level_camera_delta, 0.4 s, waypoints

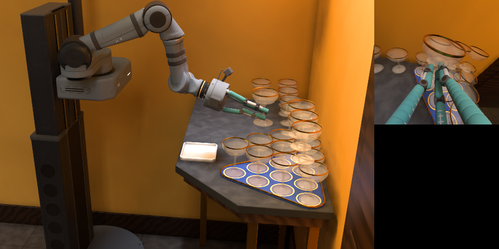R 259 616 1491, 93 28 -25, 11 -83 -54, 15. Base. Camera 801, 0 40 91, 100 -1 0

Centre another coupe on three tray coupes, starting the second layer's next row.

R505496382501512499495 B500500500
